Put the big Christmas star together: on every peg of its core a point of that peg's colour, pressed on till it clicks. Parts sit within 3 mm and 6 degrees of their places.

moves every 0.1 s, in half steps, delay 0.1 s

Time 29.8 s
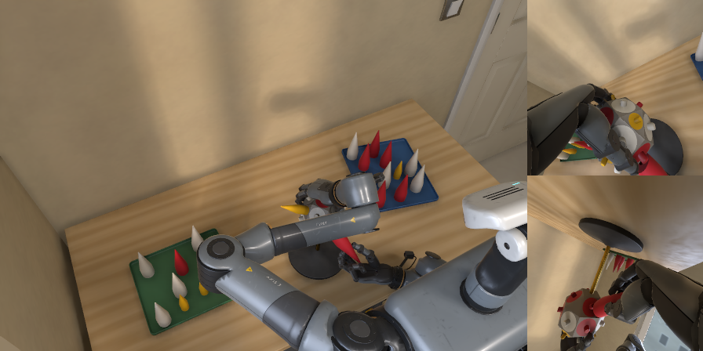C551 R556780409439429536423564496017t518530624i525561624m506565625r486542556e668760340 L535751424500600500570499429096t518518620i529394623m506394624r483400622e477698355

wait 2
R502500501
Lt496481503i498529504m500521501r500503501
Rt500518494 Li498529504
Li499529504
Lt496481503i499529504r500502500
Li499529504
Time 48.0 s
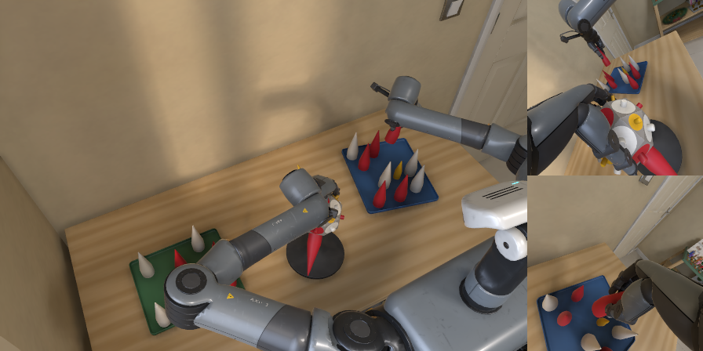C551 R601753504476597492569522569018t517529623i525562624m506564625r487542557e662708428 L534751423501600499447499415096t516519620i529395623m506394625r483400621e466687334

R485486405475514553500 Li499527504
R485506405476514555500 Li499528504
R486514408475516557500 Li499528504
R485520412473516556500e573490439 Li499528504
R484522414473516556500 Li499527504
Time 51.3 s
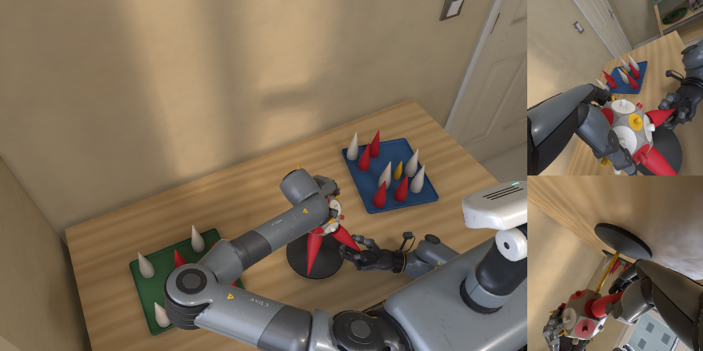C551 R558781417430430518429570497018t517529623i525562624m506564625r486543556e668761349 L534750423500600499447499415096t516519620i529395623m506394625r483400621e466687334

Li499528504
Li499528504
Li499528504
Li499527504
Li499527504
Li499528504
Li499528504
R500500500 Li499528504
R498500499t503527490m500483492 Li499527504
R496498501501498498500 Li499527504
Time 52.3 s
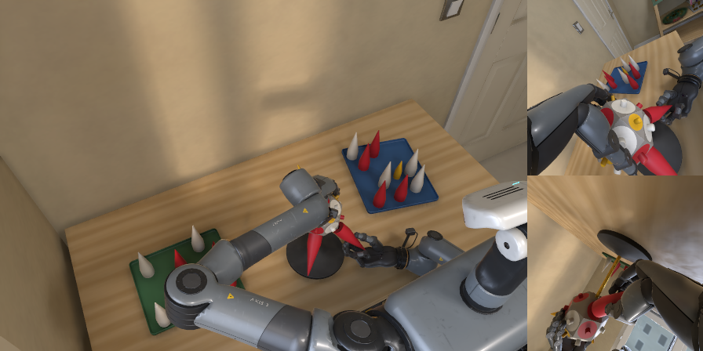C551 R559782418430430516429571497018t517529623i525562624m506564625r486543556e668761350 L534750423500600499447499415096t516519620i529395623m506394625r483400621e466687334

R494494500 Li499528504
R493492502 Li499528504
R493492502 Li499528504
R493490502 Li499527504
R493490502 Li499527504
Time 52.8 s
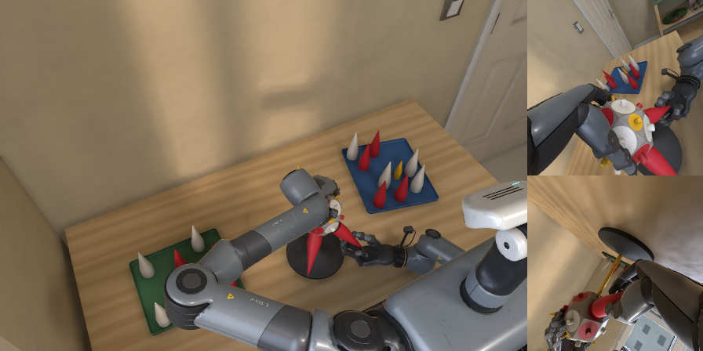C551 R558780419429431516430571497018t517529623i525562624m506564625r486543556e668761351 L534750423500600499447499415096t516519620i529395623m506394625r483400621e466687334

R492492504 Li499528504
R492492504 Li499528504
R493492502 Li499528504
R493492502 Li499527504
R491490501 Li499528504
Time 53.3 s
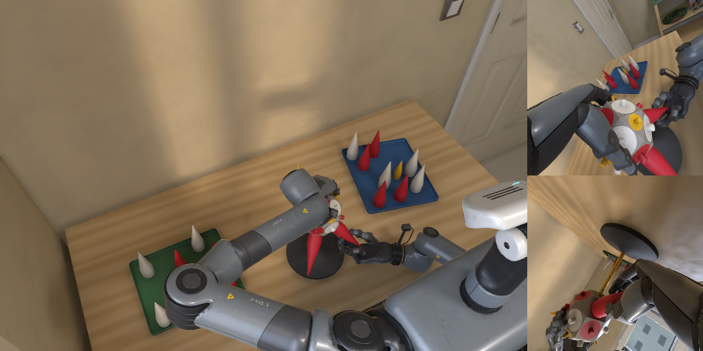C551 R556779420429431516430571497018t517529623i525562624m506564625r486543556e668762353 L534750423500600499447499415096t516519620i529395623m506394625r483400621e466687334

R489488502 Li499528504
R486484503 Li499527504
R482480504 Li499527504
R500500500500500500500t503528489i499487495m500486494 L498500499500500500500i499527504
R501502498 Li499527504
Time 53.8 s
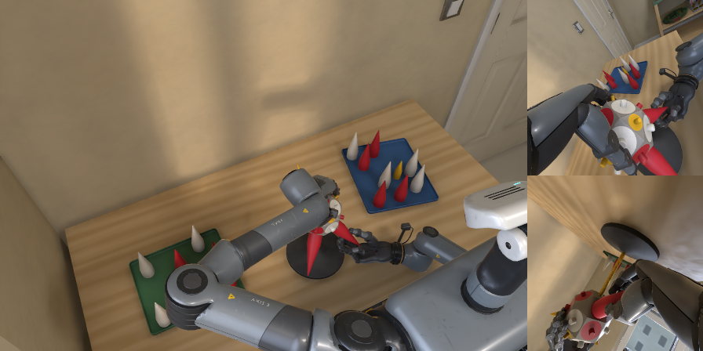C551 R556778420429431516430571497018t517529623i525561624m506564625r486543556e668762353 L534750423501600498447499415096t516519620i529395623m506394625r483400621e466687334

R498500499 Li499528504
Li499528504
Li499528504
Li499527504
R500500500500500500500 Li499527504
R503502499 Li499528504
R503506497t502524492i499489497m500487495 Li499528504
Rt502521493i499491497m500488495 Li499527504
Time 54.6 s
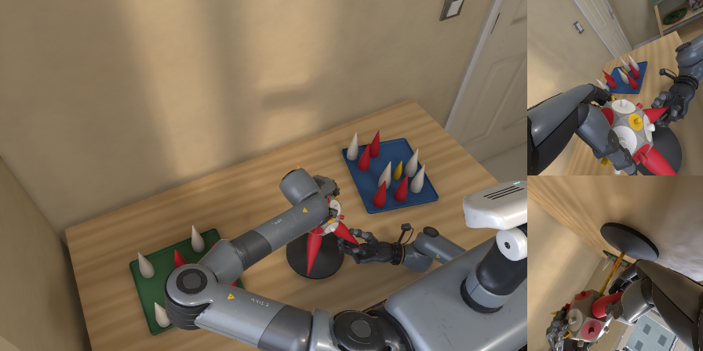C551 R556778420429431516430571497018t517529623i525561624m506564625r486543556e668761352 L534750423501600498447499415096t517519620i529395623m506394625r483400621e466687334

Rt502524492i499489497m500487495 Li499527504
Rt503527490i499488495m500486493 Li499527504
Rt503528489i499487495m500485493 Li499527504
R503504499500500500500t502520494i499491497m500490496 Li499527504
R503502499t500506499i500498500m500497499 Li499527504
R504504499499500497500t500499500i500501500m500501500 Li499527504
R517516495497500490500t500499500i500501500m500501500 Li499527504
R532528493497500480500t500498500i500502500m500502500 Li499527504
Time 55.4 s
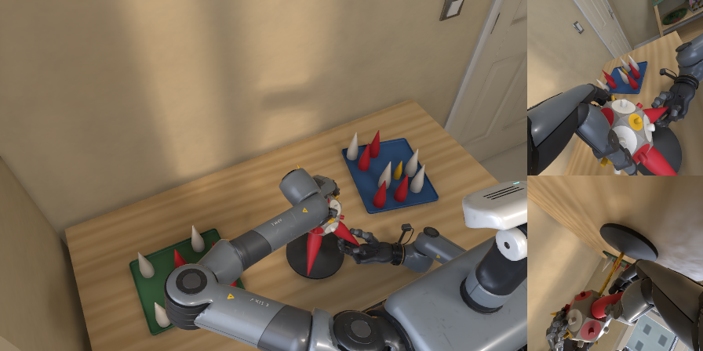C551 R557780419427433517432573496020t517527624i525562624m506565625r486543556e670761352 L534750423501600498447499415096t517519620i529395623m506394625r483400621e466687334

R551532495499496468500t500498500i500503500m500503500 Li499527504
R561530503504492459500t500494500i501508500m500506500r500499503 L500500500500502500500i499527504
R557522518518484456500t500490500i501512500m500510500r500499505 L500500500500508500500i499527504
R546512531531476456500i501511500r500499505 L500500500502518501500i499528503
R537502539536472458500t500495500r500499505 L501500498502526501500i499528503
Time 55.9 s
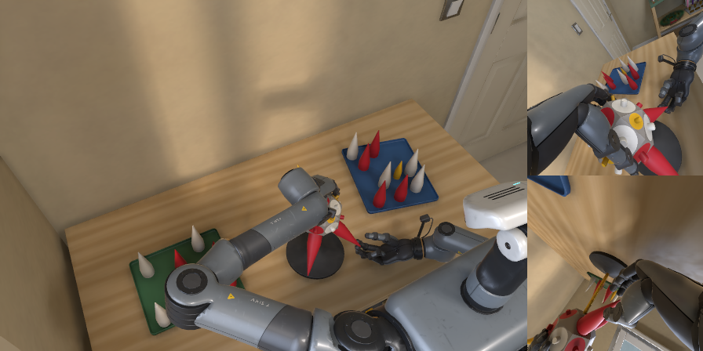C551 R570787421409460505460591499037t517519624i526573625m506574625r487542560e686749362 L534750423501600498444499417096t520519620i529395623m506394625r483401621e466687334

R532496541538470459500m500502499r500499505 L501500496502534501500i499528503
R527488542540470461500r500499504 L502500494500542500500t489480503i500526503
R525480543540468461500r500499503 L500500494500548500500i500526503
R524470545536468460500 L499500496500552500500t484479503i500527503r501502500
R524462547531468456500 L501500496500556500500i500526504r501502500
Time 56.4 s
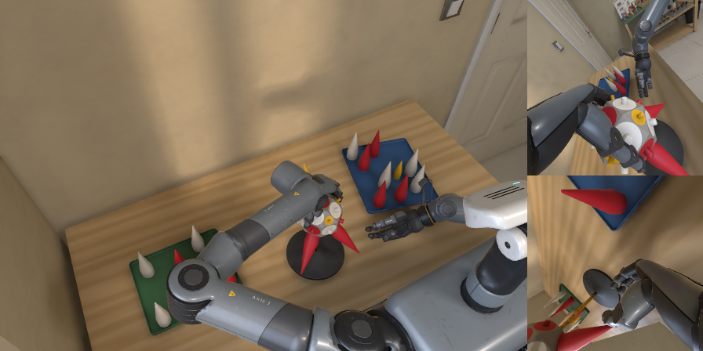C551 R578785432406506467496595530044t517516624i526577625m506577624r487540566e694728389 L533751423499600498421498439096t529518620i529396623m506396625r483404622e467687336

R520454552530468453500 L503500499501560498500t481479503i500526504m501519500r501502500
R516448555528470453500 L502500501501560498500t481479503i501527504m501519500r501502500
R513450552530472453500 L502500501500560500500i501527504m501519500r502503500e516518538
R511456546534476453500 L502500501500560500500t480478503i501526504m501518501r502503500
R508462541538478454500 L502500501501560498500i501526504m501518501r502503500
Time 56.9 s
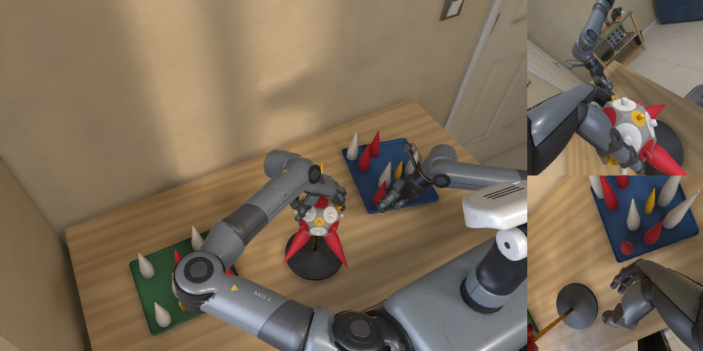C551 R584773446432556454524577558044t517516624i526577625m506577624r487540566e688714406 L533751423499600498402498480096t526519620i529396623m506396625r483404622e470691344

R506468536540478455500 L500500500501556498500t481478503i501526504m501518501r502503500
R504472531541478457500 L502500501500554500500i501526503m501518500r502503500
R504478531542478460500 L502500501500552500500i501526503m501519500r502503501e524506540
R503488533546478461500 L502500501501546498500t483478502i501526503m501519500r502504501
R500494534545476463500 L500500500503540499500i501525503m501519500r502504501
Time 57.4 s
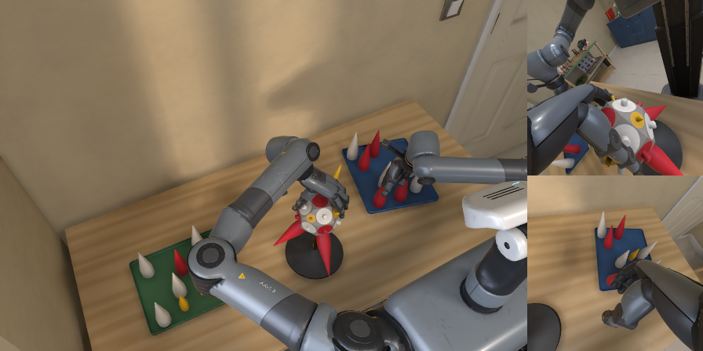C551 R587768456470592475533535588044t517516624i526577625m506577624r487540566e680713415 L533751423498600498402498520096t522519620i529396623m506395625r483403622e475694353

R502502541541476464500 L500500500503536499500i501525503m502519500r502503501
R505512544536478466500 L500500500500528500500i501525503m502519500r502503501
R508518543525484473500 L500500500500508500500i501525504m502520501r502503501
R508520537515490482500 L502498501500494500500i501525504m501520501r502503501
R505514521507494492500 L502498501i501525504m501520501r502504501
